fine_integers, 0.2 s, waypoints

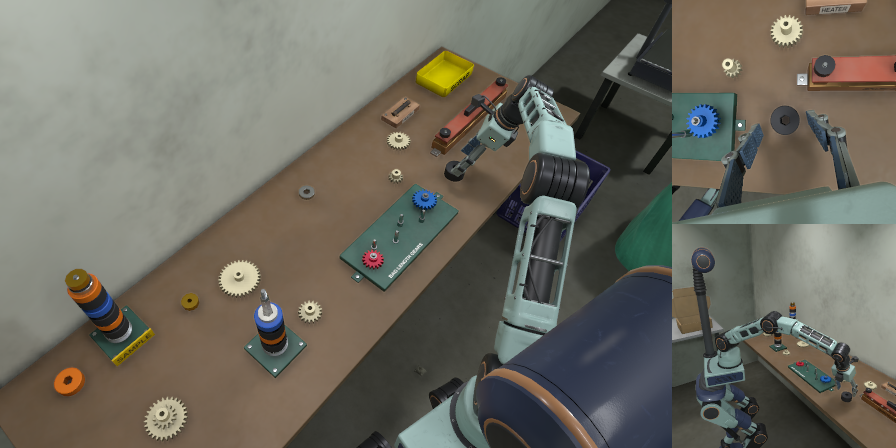R 573 -426 71, 33 19 -93, 51 -86 0, 77. Base. Camera -35 397 1071, 49 -33 -80, -55 -84 1
57264,-42602,7085,-28860,-7882,-5657,7745,0,0,0

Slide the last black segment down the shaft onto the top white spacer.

58225,-42134,4485,-28858,-7883,-5649,7749,-1,13,1
